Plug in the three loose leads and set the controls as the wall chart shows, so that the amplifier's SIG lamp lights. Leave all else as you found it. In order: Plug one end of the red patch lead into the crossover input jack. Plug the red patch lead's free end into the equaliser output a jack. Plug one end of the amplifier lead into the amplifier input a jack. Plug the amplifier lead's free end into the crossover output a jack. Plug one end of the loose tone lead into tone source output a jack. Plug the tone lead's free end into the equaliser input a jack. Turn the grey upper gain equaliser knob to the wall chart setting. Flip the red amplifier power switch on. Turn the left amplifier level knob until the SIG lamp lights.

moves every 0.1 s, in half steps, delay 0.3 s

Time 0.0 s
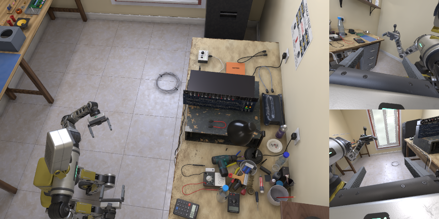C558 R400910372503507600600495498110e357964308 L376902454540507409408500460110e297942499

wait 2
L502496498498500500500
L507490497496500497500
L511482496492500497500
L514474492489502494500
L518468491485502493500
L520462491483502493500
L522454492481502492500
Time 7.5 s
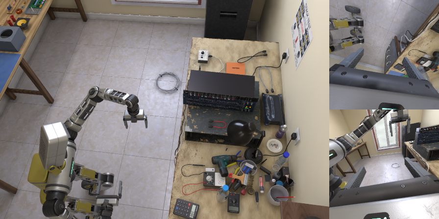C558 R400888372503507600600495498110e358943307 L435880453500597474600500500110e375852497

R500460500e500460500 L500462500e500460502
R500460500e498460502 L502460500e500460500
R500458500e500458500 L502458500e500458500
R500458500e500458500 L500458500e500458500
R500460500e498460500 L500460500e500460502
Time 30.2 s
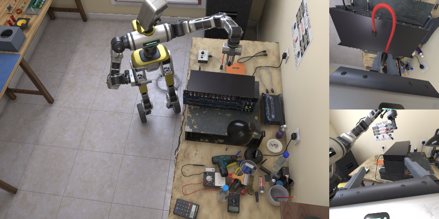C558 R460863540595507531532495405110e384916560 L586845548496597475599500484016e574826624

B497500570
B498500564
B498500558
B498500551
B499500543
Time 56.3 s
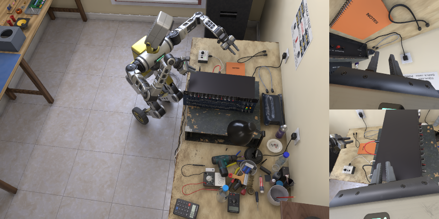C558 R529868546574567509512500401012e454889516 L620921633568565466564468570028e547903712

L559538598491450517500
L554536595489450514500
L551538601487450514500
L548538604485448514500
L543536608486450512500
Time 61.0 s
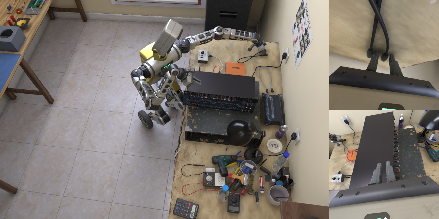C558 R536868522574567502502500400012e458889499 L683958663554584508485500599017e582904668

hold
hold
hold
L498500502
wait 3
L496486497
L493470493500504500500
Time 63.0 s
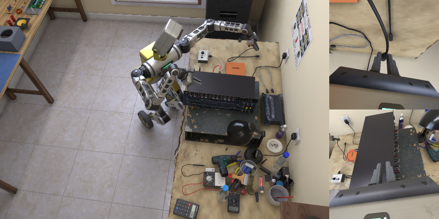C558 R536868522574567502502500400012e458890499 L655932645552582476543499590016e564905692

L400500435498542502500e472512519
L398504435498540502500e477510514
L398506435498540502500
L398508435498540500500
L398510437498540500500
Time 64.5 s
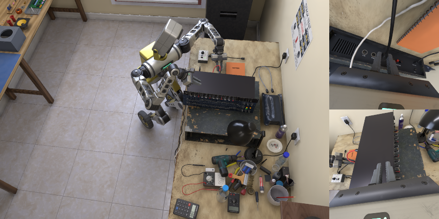C558 R536868522574567501502500400012e458889499 L575936595499579439600499498016e559908696

L486502489
hold
L500500500
hold
hold
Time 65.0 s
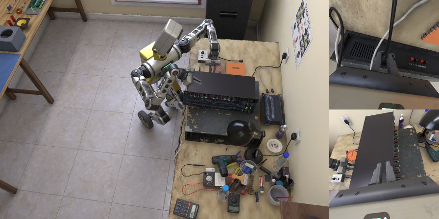C558 R536868522574567501502500400012e458889499 L565937588492579439599500487016e564906692

L501504496500502500500
L499512492
L497522485
L493528480502500500500
L494530477
L496526475
L496518477
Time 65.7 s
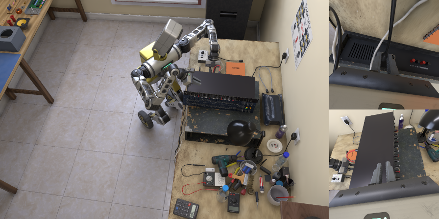C558 R536868522574567501502500400012e458889499 L564941585491579439599500486016e566905690

L496508477
L496502477
L498500479498500500500
L497500483496500501500
L496500479
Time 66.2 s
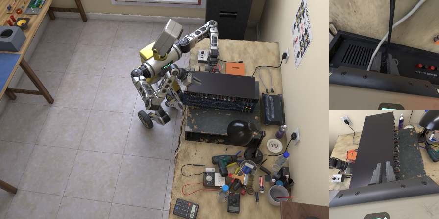C558 R536868522574567501502500400012e458889499 L563946579491579440599500486016e572903683

L496500477
L496500477494502501500
hold
R499502494 L494500477
R499502496 L496500477
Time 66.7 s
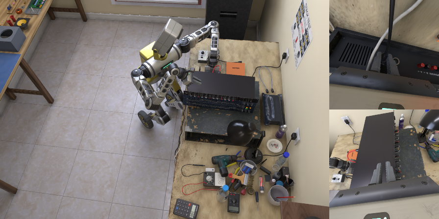C558 R536868522574567501502500400012e458889499 L563946578491580440599500486016e573903682

hold
hold
hold
L497500485496500499500
L498500491
R501500496 L498502498498500500500
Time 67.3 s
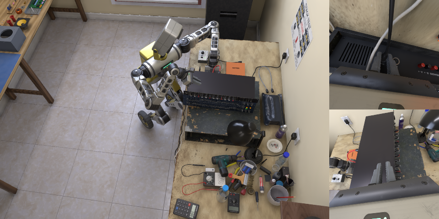C558 R535868522574567501502500400012e457890499 L563946577491580440599500486016e573903682

L500502502500500500500
hold
L500502502
R502500502
L499502504
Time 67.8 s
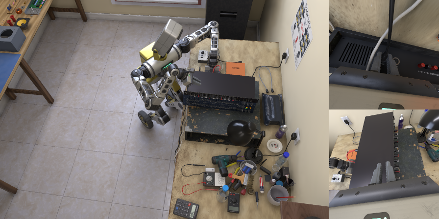C558 R535868521574567501502500400012e457889499 L563946577491579440599500486016e573903683

hold
R498500498 L499502504
L500502502502500500512
hold
L500500500
L500498500
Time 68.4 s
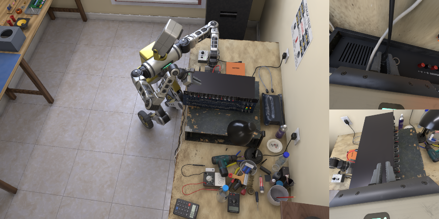C558 R536868521574567501502500400012e458889499 L563946578491580440599500486027e573903683

L500496500
L500496502
L501494504
L501490506
L502484513
L504468525
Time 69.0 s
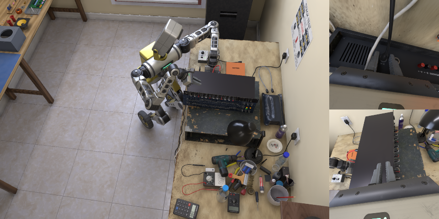C558 R536868521574567502502500400012e458889499 L563945578491580440599500486028e573903683

L505450540
L508430554e460520541
L509418563
L509418563
L508426556
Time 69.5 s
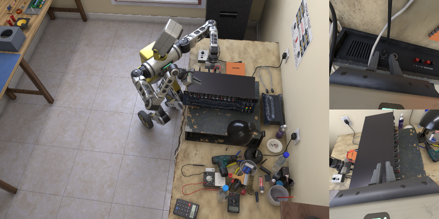C558 R536868521574567502502500400012e457889499 L564936585491580440599500486028e566905690

L505444542
L504466525
L502486511
L501496504
hold
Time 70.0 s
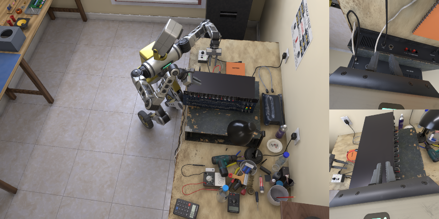C558 R536868521574567502502500400012e457889499 L566917599491580440599500486028e561908695

hold
L508502501500496500500
L515506507500490500500
L528512513500476500500
L541518522500462500500
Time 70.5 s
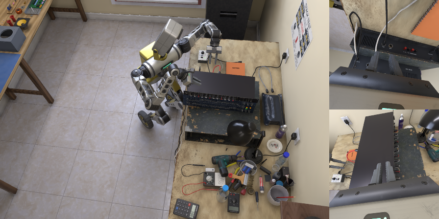C558 R536868521574567502502500400012e457889499 L566916600491580440599500486028e560909695

L550520529500452500500e468516519
L555522534502448498500e470516517
L560526537502446500500e468510519
L561528542502444500500e468506519
L563530546502444500500e471504515
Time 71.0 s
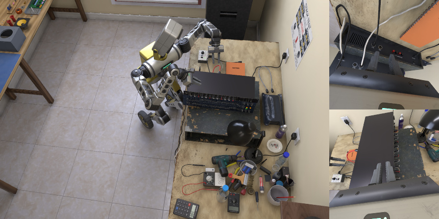C558 R536868521574567501502500400012e458889499 L576920606510580441598500518028e553912699

L563532546502444500500e475500514
L564534548500444500500e480498509
L564536550500444500500
L560534550502444500500
L555534547502444500500
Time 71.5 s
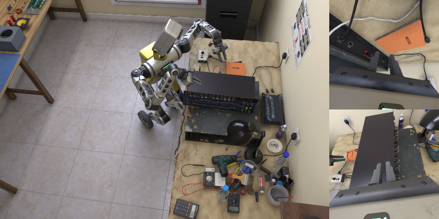C558 R536868521574567502502500400012e458889499 L593928618538581455576500565028e546913703

L549536544502444500500
L543536542500446500500e516494491
L534536537500452500500e518498489
L529534530500458500500
L518526522500472500500
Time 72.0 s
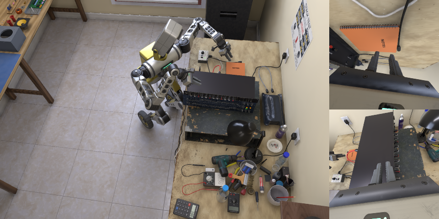C558 R536868521574567501502500400012e458889499 L609938630555582481533500594028e547910703

L510516512500484500500
R500500502
hold
L500500500
hold
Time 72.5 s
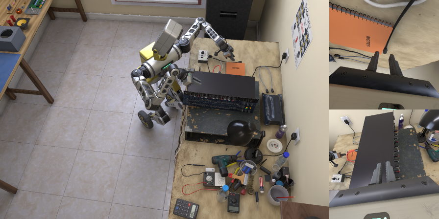C558 R536868521574567501502500400012e458889499 L614945636558581497505500600028e550909702

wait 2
L504504501
L510508502
L520512504500498502500
L530516503500496502500
L536522505500496500500
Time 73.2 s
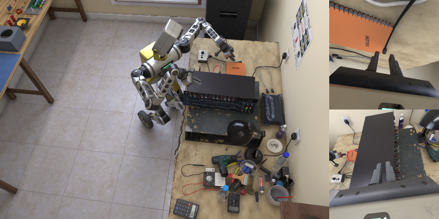C558 R536868522574567502502500400012e458889499 L615946637558582497506500600028e550908702

L538524505
L536524505500498500500
L530522503
L520518502500498500500
L514514503
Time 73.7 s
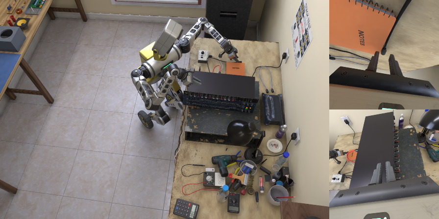C558 R536868522574567502502500400012e458889499 L625952638557582499503500600028e554907699

L508510501
L504504501
L504502501
L508502503
L511502508
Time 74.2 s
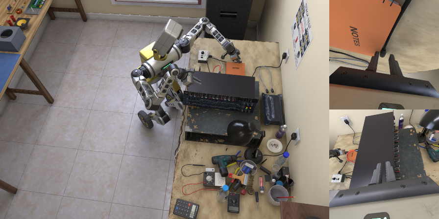C558 R536868522574567502502500400012e458889499 L628955638557582499502500600028e556907698

L514502511
L514500511
L514500511
L511500508
L507500505
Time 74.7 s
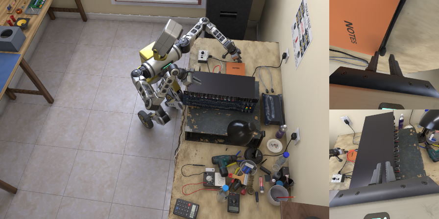C558 R536868522574567502502500400012e458889499 L631955640557582499502500600028e556906698

hold
L502500500
hold
hold
hold
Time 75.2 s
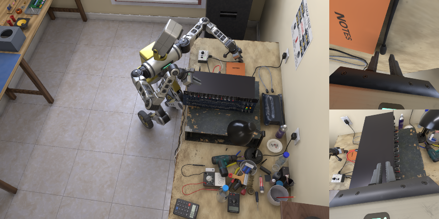C558 R536868522574567502502500400012e458889499 L633955642557582499502500600028e556906698

L496502499
L494504501500498500500
L491506502e496510501
L489508502500498500500e493506505
L487510502500496500500e495500503
L486510501500496500500e493502505
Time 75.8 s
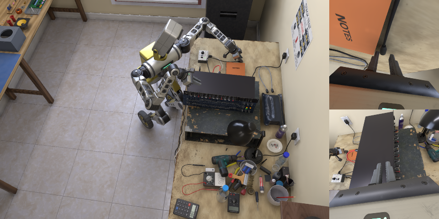C558 R536868522574567502502500400012e458889499 L632956642557582500501500600028e556907698

L489506502
L493504503
hold
hold
hold
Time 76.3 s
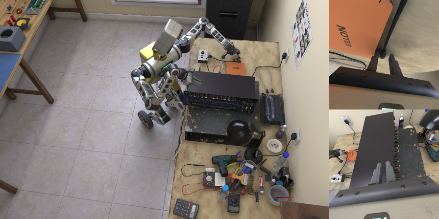C558 R536868522574567502502500400012e458889499 L629958642557582501499500600028e554908699

L502500502500498500500
L503500507
L502500509
L502500509
L500500502
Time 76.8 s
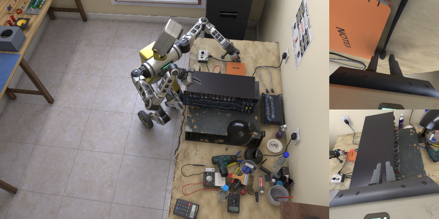C558 R536868522574567502502500400012e458889499 L629958643557582501498500600028e554908699

L494500497
L489500494
L485500495
L484500497
L488500498
